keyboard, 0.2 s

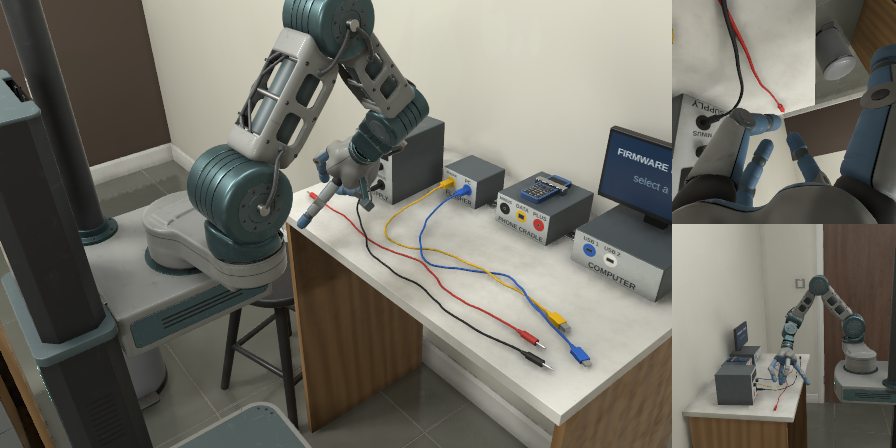R -37 611 1136, -38 71 59, -74 -62 26, 18, tips 0 -18 157, 124 0 137, 0 18 158, -35 0 157. Base. Camera 701, -3 53 85, 100 5 0

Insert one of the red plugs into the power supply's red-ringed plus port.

> a5 r1 w11 k2 q6 l5
